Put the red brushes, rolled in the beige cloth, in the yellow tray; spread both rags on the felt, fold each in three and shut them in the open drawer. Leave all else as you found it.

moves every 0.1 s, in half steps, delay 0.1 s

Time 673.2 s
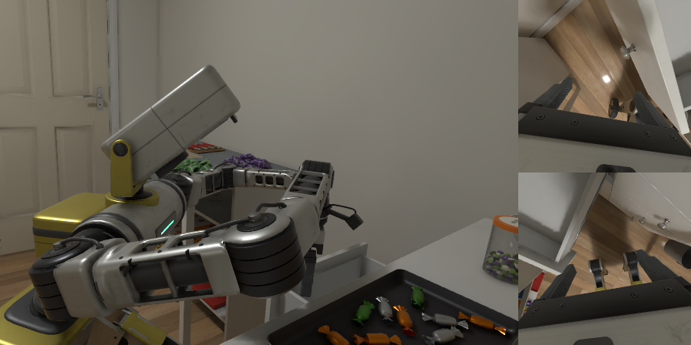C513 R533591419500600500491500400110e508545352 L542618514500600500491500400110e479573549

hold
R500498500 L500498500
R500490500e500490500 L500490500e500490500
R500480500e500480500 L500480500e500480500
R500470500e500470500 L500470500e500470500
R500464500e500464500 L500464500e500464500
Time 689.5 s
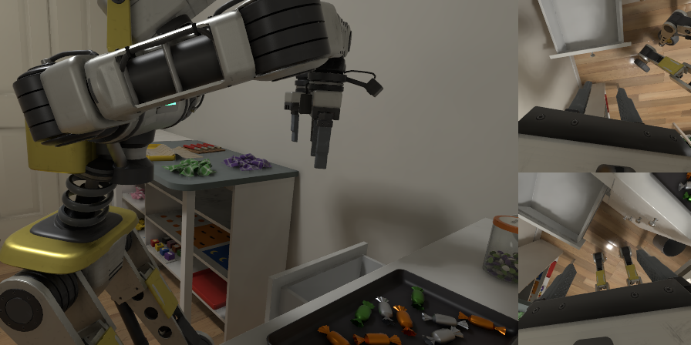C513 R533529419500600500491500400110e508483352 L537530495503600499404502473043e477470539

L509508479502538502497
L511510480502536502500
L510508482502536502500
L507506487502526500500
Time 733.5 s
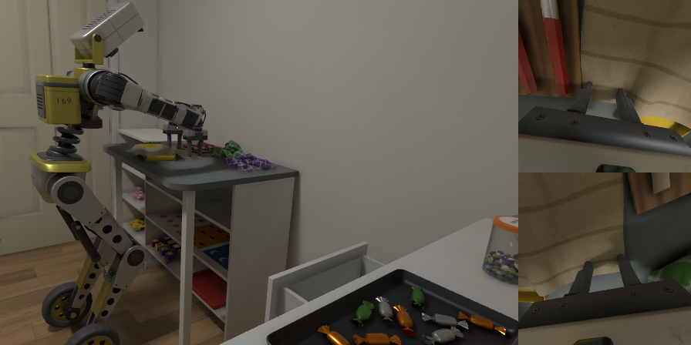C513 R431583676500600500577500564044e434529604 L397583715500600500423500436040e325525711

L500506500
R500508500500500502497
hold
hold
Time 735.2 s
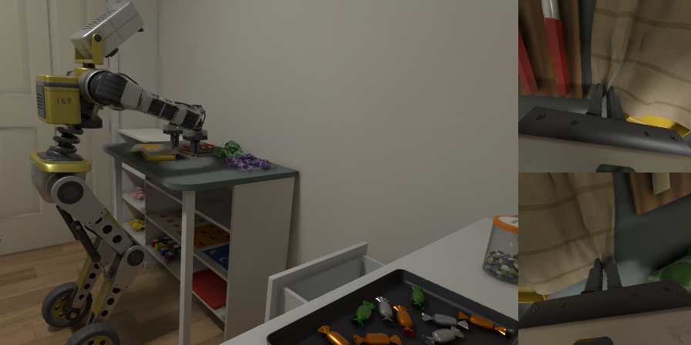C513 R431583676500600501577499564008e434529603 L398583715500600500423500436009e326525711

L498506500500500502495
R500508498 L500508500
hold
R500508500500500500500
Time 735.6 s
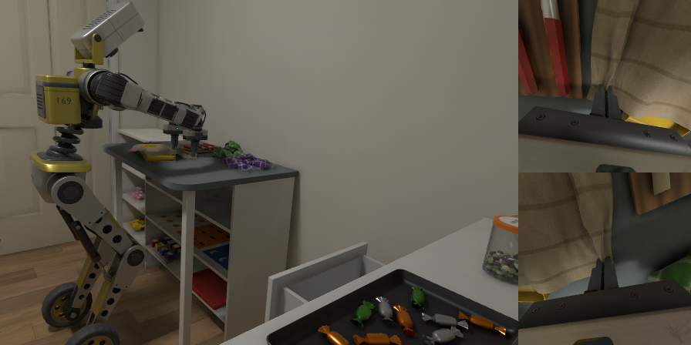C513 R431583676500600500576500564002e434529604 L398583715500600500423500436002e326525710

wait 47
R497490495 L495490497
R492472492 L491472494
R490458490 L491456494
R488454489500502498500 L492452492500500498500
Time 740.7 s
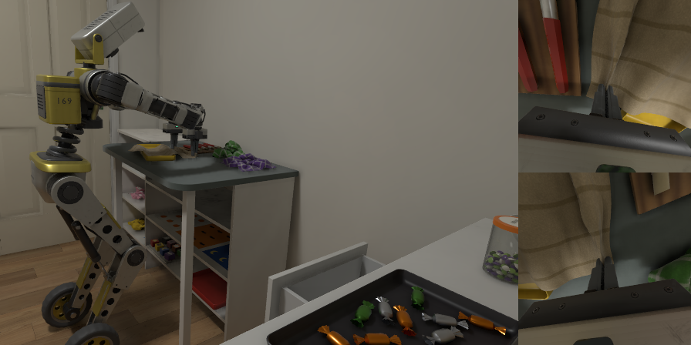C513 R430580675500600500576500565002e435528603 L397580714500600500423499436002e325525711

R488446489503502495500 L490444492503500495500
R488436489506500491500 L486436491508500492500
R488430489508500490500 L486430489508500490500
R486430489508500490500 L486430489508500490500
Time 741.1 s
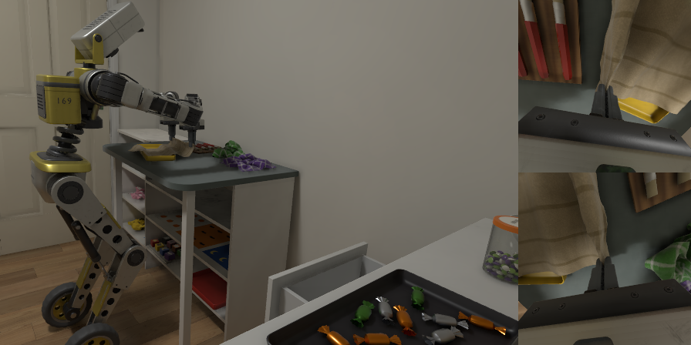C513 R428568673503600503577496564002e438525601 L394568712503600502423504436002e321520713

R488430489508500490500e516462491 L486432489508500490500
R488430489508500490500e518444492 L486430489508500490500
R486430489508500490500e519432488 L488430489508500490500
R488430489508500490500e515432489 L488430491508500490500
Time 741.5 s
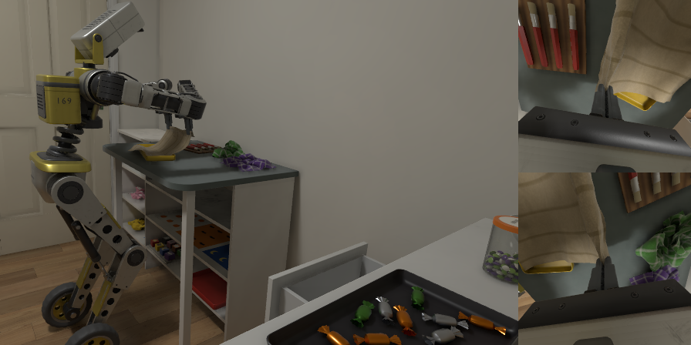C513 R425553670511599510576485563002e442516599 L391553710512599509424515437002e315515714

R493430492509500488500e510432490 L495430493511500488500e491490502
R503428497511500488500e506436489 L501428496511500488500e495468503
R507426497511500486500 L507426497511500486500
R507424497511500486500e500446490 L506424499511498486500
